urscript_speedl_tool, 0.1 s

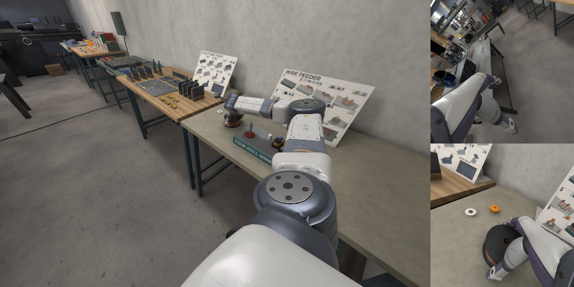R 94 478 804, -19 94 27, 58 -11 81, 96, tips 15 -15 121, 21 109 123, 4 97 125, -12 97 121, -28 98 106. L -591 -69 -114, 0 100 0, 81 0 -58, 96, tips 15 12 123, 21 -106 124, 4 -106 125, -13 -107 122, -28 -104 102. Base. Head -55 40. Camera 505, 0 64 77, 100 0 0

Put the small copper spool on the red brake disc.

speedl(in_tool([0.000, 0.000, 0.000, 0.00, 0.00, 0.00]), a=5) # right
rq_move(181) # right
set_thumb([0.019, 0.238, -0.062]) # right
set_index([-0.001, -0.135, 0.004]) # right
set_middle([0.000, -0.073, -0.005]) # right
set_ring([0.000, 0.000, 0.000]) # right
set_little([0.000, 0.000, 0.000]) # right
speedl(in_tool([0.000, 0.000, 0.000, 0.00, 0.00, 0.00]), a=5) # left
rq_move(0) # left
set_thumb([0.000, 0.000, 0.000]) # left
set_index([0.000, 0.000, 0.000]) # left
set_middle([0.000, 0.000, 0.000]) # left
set_ring([0.000, 0.000, 0.000]) # left
set_little([0.000, 0.000, 0.000]) # left
set_base([0.000, 0.000, 0.00])
set_head([0.00, 0.00])
